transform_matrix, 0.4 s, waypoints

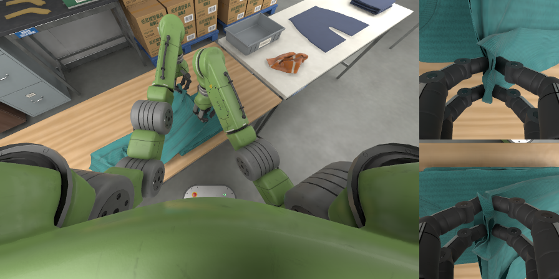R 447 18 988, -5 6 -100, -60 80 8, 3, tips 18 -10 144, 18 9 144, -18 9 144, -18 -10 144. L 608 144 987, -5 6 -100, -60 80 8, 2, tips 19 11 144, 18 -7 143, -18 -8 143, -18 9 144. Base. Head 0 66. Camera 95 -1 1520, 40 0 -92, 0 -100 0
right matrix: -0.801 -0.597 -0.048 0.447 -0.599 0.798 0.065 0.018 -0.001 0.081 -0.997 0.988; gripper: 0.003; thumb: 0.018 -0.010 0.144; index: 0.018 0.009 0.144; middle: -0.018 0.009 0.144; ring: -0.018 -0.010 0.144
left matrix: -0.800 -0.598 -0.046 0.608 -0.600 0.798 0.063 0.144 -0.001 0.078 -0.997 0.987; gripper: 0.002; thumb: 0.019 0.011 0.144; index: 0.018 -0.007 0.143; middle: -0.018 -0.008 0.143; ring: -0.018 0.009 0.144
base: 0.000 0.000 0.000
head: 0.001 1.152

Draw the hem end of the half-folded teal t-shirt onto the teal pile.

right matrix: -0.802 -0.596 -0.045 0.445 -0.598 0.799 0.063 0.019 -0.002 0.077 -0.997 0.989; gripper: 0.000; thumb: 0.018 0.011 0.132; index: 0.018 -0.022 0.125; middle: -0.018 -0.023 0.124; ring: -0.018 0.022 0.124
left matrix: -0.800 -0.598 -0.043 0.607 -0.599 0.798 0.061 0.145 -0.002 0.075 -0.997 0.988; gripper: 0.000; thumb: 0.018 -0.011 0.132; index: 0.018 0.022 0.125; middle: -0.018 0.021 0.125; ring: -0.018 -0.022 0.125
head: 0.002 1.150
